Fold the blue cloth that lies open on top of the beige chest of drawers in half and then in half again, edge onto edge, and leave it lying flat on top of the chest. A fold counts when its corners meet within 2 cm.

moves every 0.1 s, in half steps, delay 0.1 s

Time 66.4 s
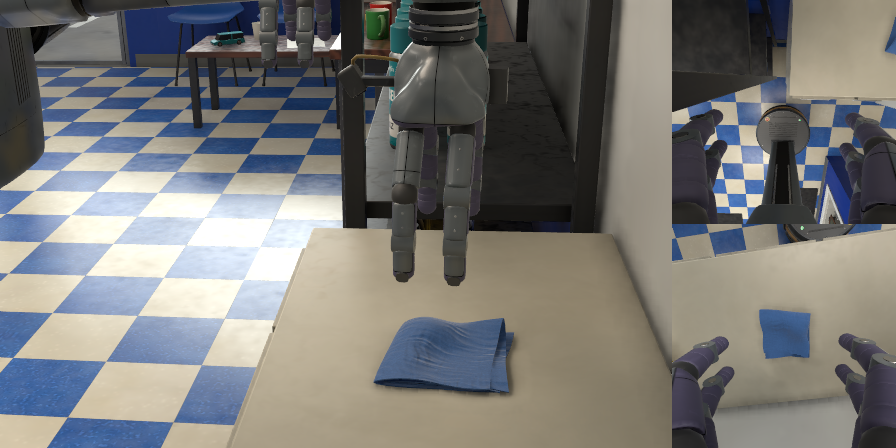C522 R522580447500600500522500598140t522420676i522579676m478580676r478421676e417520433 L485553543500600500488500401152t522588676i522412676m478412676r478588676e448504641

R504514499t500513500i500488500m500488500r500512500
R506518498t500511500i500489500m500488500r500512500
R506518498t500506500i500489500m500488500r500512500
R503516498t500503500i500488500m500488500r500512500
R502516499t500504500i500488500m500488500r500512500
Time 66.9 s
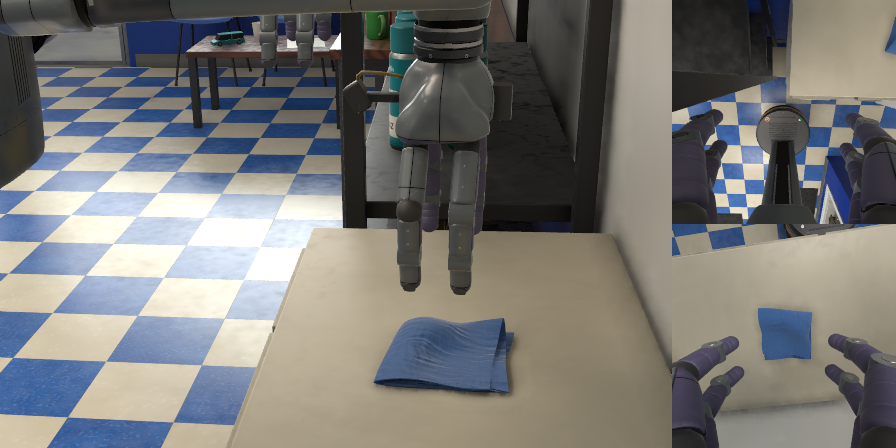C522 R523585446500600500522500598108t522435676i522562676m478561676r478439676e418522433 L485553543500600500488500401152t522588676i522412676m478412676r478588676e448504641

R503516498t500506500i500488500m500488500r500512500
R504516499t500508500i500488500m500488500r500512500
R504514499t500509500i500488500m500488500r500512500
R504514499t500509500i500489500m500489500r500511500
R503514501t500509500i500495500m500495500r500505500
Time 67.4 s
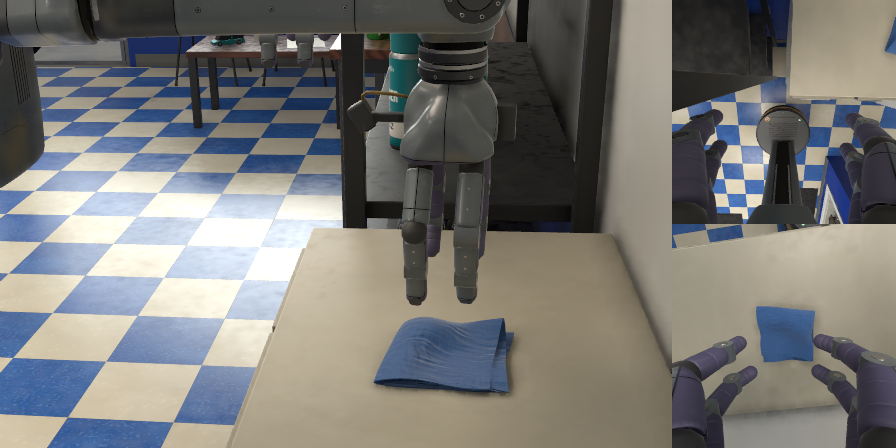C522 R524589446500600500522500598078t522446676i522544676m478543676r478457676e419524433 L485553543500600500488500401152t522588676i522412676m478412676r478588676e448504641

R503514501t500511500i500496500m500496500r500504500
R504514499t500507500i500499500m500499500r500501500
R504516499t500504499i500489498m500490498r500510498
R503514501t500503500i500498500m500499500r500501500
R503512501t500506499i500493499m500493499r500507499
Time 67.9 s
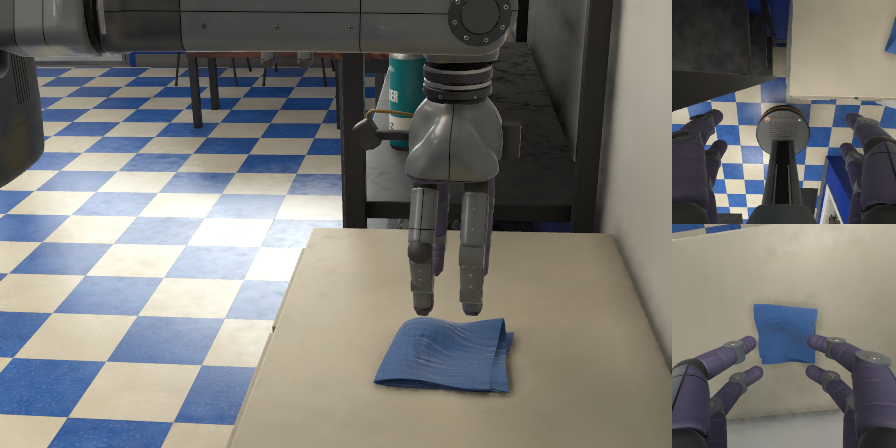C522 R525593446500600500522500598060t522457676i522536675m478536675r478464675e420525434 L485553543500600500488500401152t522588676i522412676m478412676r478588676e448504641

R503512501t500503500i500504501m500504501r500496501
R503514501
R503512501e502498503
R503510501
R502508499
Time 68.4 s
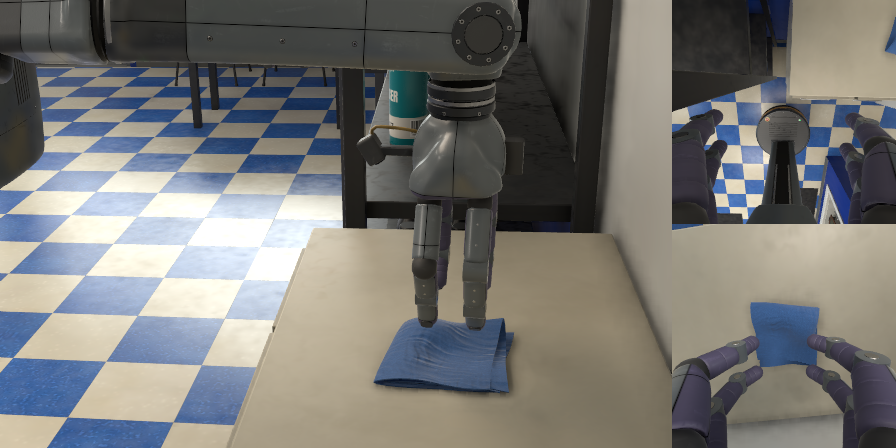C522 R526597446500600500522500598060t522460675i522539676m478539676r478461676e420526434 L485553543500600500488500401152t522588676i522412676m478412676r478588676e448504641

R502510499
R503512501
R503512501
R503510501
R504510502
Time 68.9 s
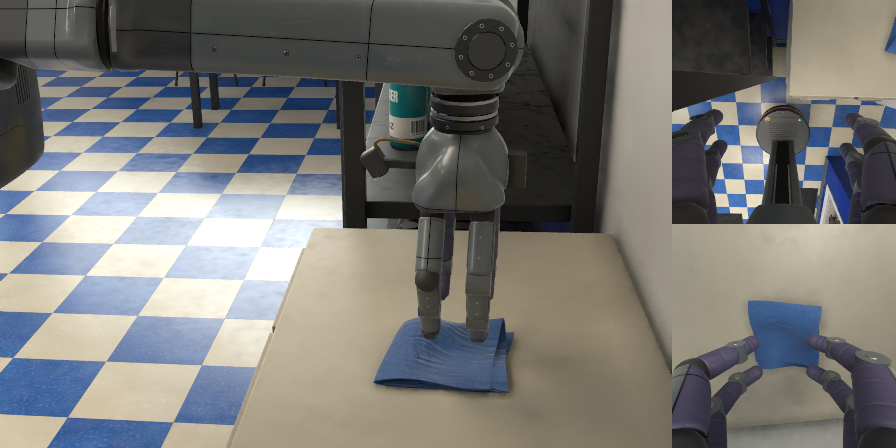C522 R527600446500600500522500598060t522460675i522539676m478540676r478461676e421527435 L485553543500600500488500401152t522588676i522412676m478412676r478588676e448504640

R504514502
R506516501
R506520501
R507522503
R508522504
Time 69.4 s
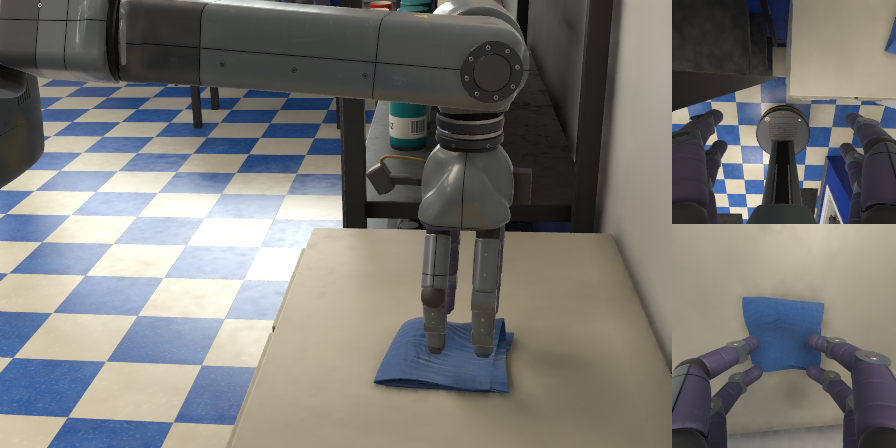C522 R528605446500600500522500598060t522460675i522539676m478540676r478461676e423529436 L485553543500600500488500401152t522588676i522412676m478412676r478588676e448504641

R511520505
R511518505
R509514503
R507510503
R504508499
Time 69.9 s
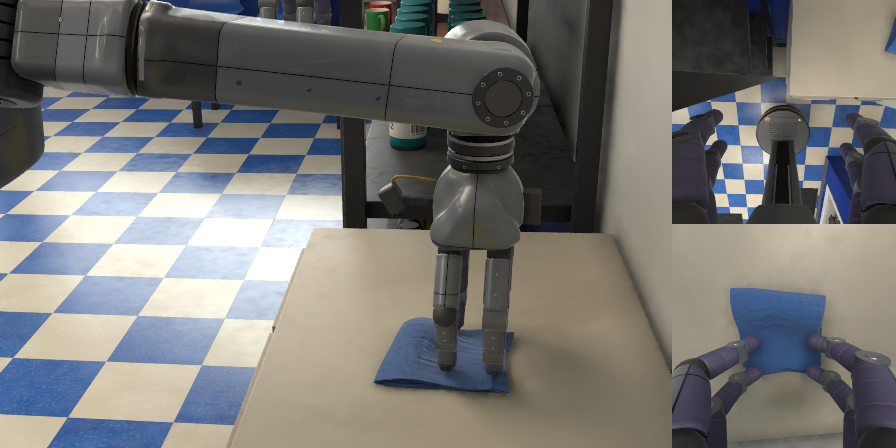C522 R531609447500600500522500598060t522460675i522539676m478540676r478461676e426532438 L485553543500600500488500401152t522588676i522412676m478412676r478588676e448504641

R503504501
R500502500
R500502500
hold
hold
R500488500t500496500i500505500m500505500r500495500
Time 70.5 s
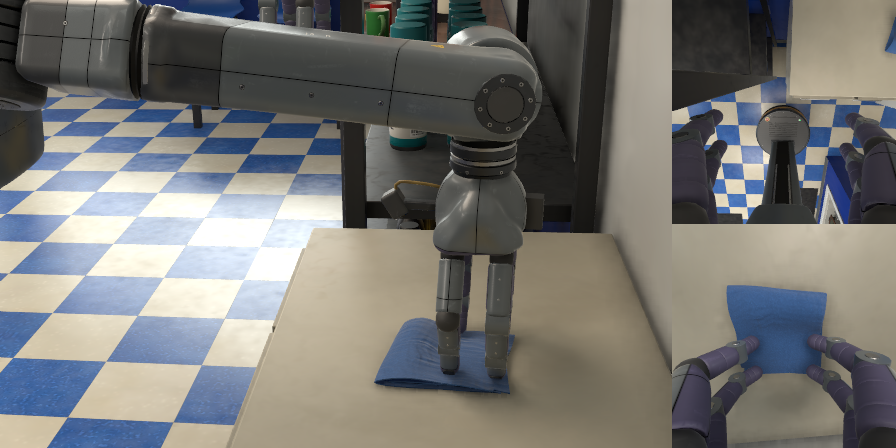C522 R531610447500600500522500598060t522460675i522539676m478540676r478461676e426532438 L485553543500600500488500401152t522588676i522412676m478412676r478588676e448504641

R500474500t500487501i500513500m500513500r500485500
R497458499t500481501i500519500m500519500r500479500
R491448501r500485500
R488440501
R484436501
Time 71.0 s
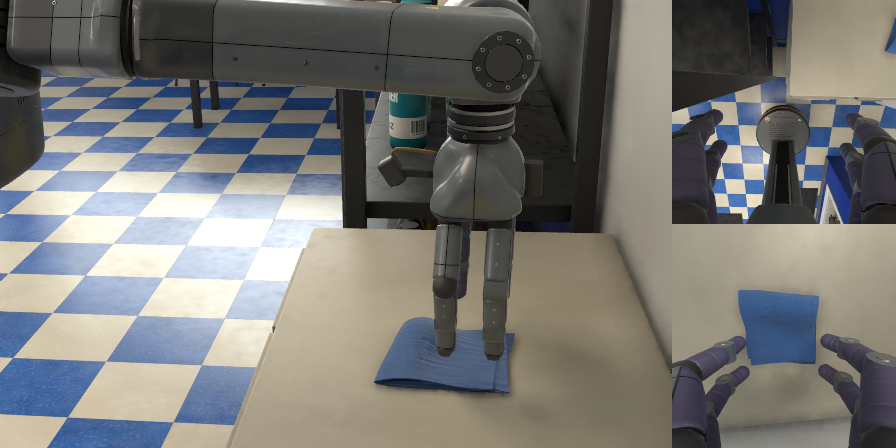C522 R530599447500600500522500598098t522441677i522558676m478558676r478441676e424528437 L485553543500600500488500401152t522588676i522412676m478412676r478588676e448504640

R480436502
R474438501e476468490
R469436497
R467438498t500500499
R477462499
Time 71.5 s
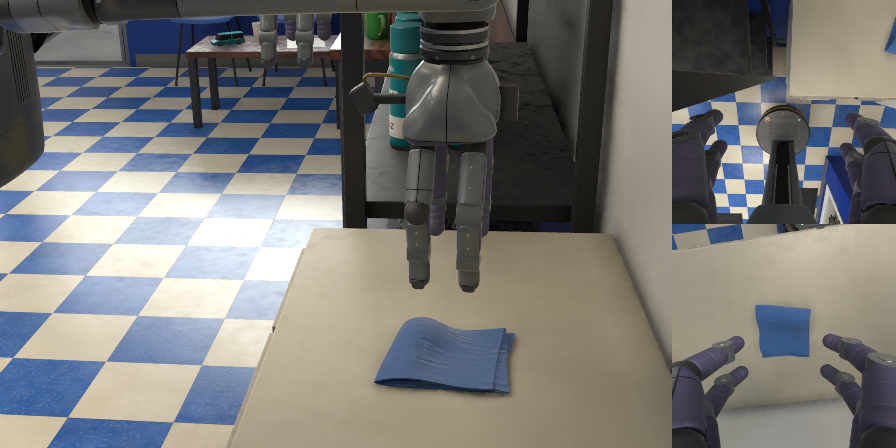C522 R522581447500600500522500598099t522441676i522559676m478559676r478440676e417520434 L485553543500600500488500401152t522588676i522412676m478412676r478588676e448504641

hold
hold
hold
hold
R498498501
